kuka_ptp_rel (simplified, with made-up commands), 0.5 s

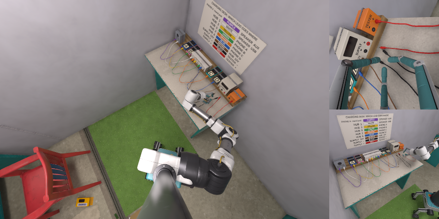R joints 44 27 -73 93 3 -107 -69, 634 -258 88, 44 -63 -64, -37 53 -77, 23, tips 0 -18 200, 15 9 199, -15 9 199. Torso joints 488. Base. Camera 30 1 1141, 35 9 -93, 24 -97 -1

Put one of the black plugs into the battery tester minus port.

PTP_REL {A1 0.30, A2 2.12, A3 -0.50, A4 -11.33, A5 0.59, A6 14.03, A7 -1.15}
GRIP(22.5)
